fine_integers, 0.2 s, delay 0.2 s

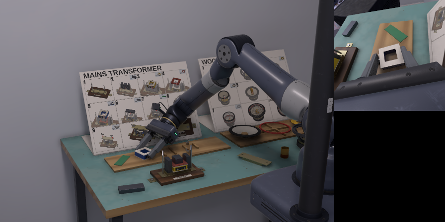R 571 311 25, -26 80 -55, 95 31 1, 56. Base. Camera -784 857 689, 86 -40 -33, -42 -91 0
57106,31104,2547,-13101,-18181,-7184,5567,0,0,0

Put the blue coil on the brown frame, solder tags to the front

55257,30673,7124,-13790,-17805,-7518,4531,6,-4,-5
